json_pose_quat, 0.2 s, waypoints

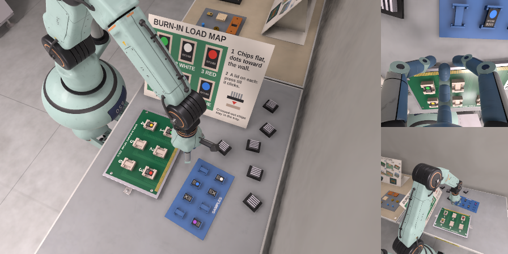R 415 -164 54, -4 -1 -100, -64 -77 3, 22, tips 0 -25 146, 21 12 147, 8 -4 131. Camera 548 -448 790, -18 44 -88, 95 31 -4
{"arm": {"position": [0.415, -0.164, 0.054], "rotation": [0.010, 0.941, -0.338, -0.020], "gripper": 0.022, "thumb": [0.000, -0.025, 0.146], "index": [0.021, 0.012, 0.147], "middle": [0.008, -0.004, 0.131]}}

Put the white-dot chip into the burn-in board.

{"arm": {"position": [0.471, -0.184, 0.050], "rotation": [0.009, 0.938, -0.347, -0.007], "gripper": 0.023, "thumb": [0.000, -0.024, 0.146], "middle": [0.008, -0.005, 0.130]}}
